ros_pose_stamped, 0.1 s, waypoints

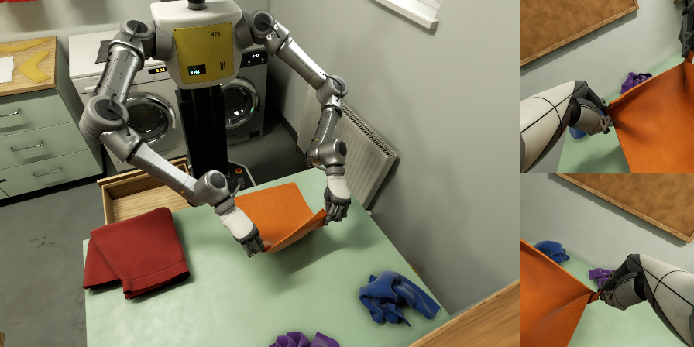R 821 -66 957, 34 23 -91, 91 16 38, 0, tips 19 51 133, 28 58 137, 6 47 131, -11 51 131. L 803 207 936, 34 -23 -91, -91 16 -38, 0, tips 19 -52 133, 28 -60 137, 5 -41 130, -11 -51 132. Base. Camera 1175 -242 1748, -59 29 -75, 39 92 5
right_pose: {position: {x: 0.8209, y: -0.0656, z: 0.9574}, orientation: {x: 0.617, y: 0.758, z: 0.202, w: 0.060}}
right_gripper: {position: 0.0000}
right_thumb: {thumb_x: 0.0187, thumb_y: 0.0506, thumb_z: 0.1327}
right_index: {index_x: 0.0276, index_y: 0.0584, index_z: 0.1370}
right_middle: {middle_x: 0.0062, middle_y: 0.0466, middle_z: 0.1314}
right_ring: {ring_x: -0.0111, ring_y: 0.0510, ring_z: 0.1310}
left_pose: {position: {x: 0.8030, y: 0.2066, z: 0.9362}, orientation: {x: -0.614, y: 0.761, z: -0.201, w: 0.058}}
left_gripper: {position: 0.0000}
left_thumb: {thumb_x: 0.0189, thumb_y: -0.0519, thumb_z: 0.1328}
left_index: {index_x: 0.0277, index_y: -0.0604, index_z: 0.1375}
left_middle: {middle_x: 0.0054, middle_y: -0.0409, middle_z: 0.1296}
left_ring: {ring_x: -0.0112, ring_y: -0.0513, ring_z: 0.1316}
base: {forward: 0.0000, left: 0.0000, turn_left: 0.000}

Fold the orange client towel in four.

right_pose: {position: {x: 0.8016, y: -0.0658, z: 0.9563}, orientation: {x: 0.618, y: 0.758, z: 0.203, w: 0.059}}
right_thumb: {thumb_x: 0.0234, thumb_y: 0.0858, thumb_z: 0.1097}
right_index: {index_x: 0.0182, index_y: 0.0284, index_z: 0.1228}
right_middle: {middle_x: 0.0056, middle_y: 0.0430, middle_z: 0.1288}
left_pose: {position: {x: 0.7879, y: 0.2077, z: 0.9351}, orientation: {x: -0.615, y: 0.760, z: -0.201, w: 0.058}}
left_thumb: {thumb_x: 0.0239, thumb_y: -0.0877, thumb_z: 0.1103}
left_index: {index_x: 0.0179, index_y: -0.0290, index_z: 0.1221}
left_middle: {middle_x: 0.0048, middle_y: -0.0395, middle_z: 0.1281}
left_ring: {ring_x: -0.0112, ring_y: -0.0518, ring_z: 0.1316}
base: {forward: 0.0001, left: -0.0001, turn_left: 0.000}
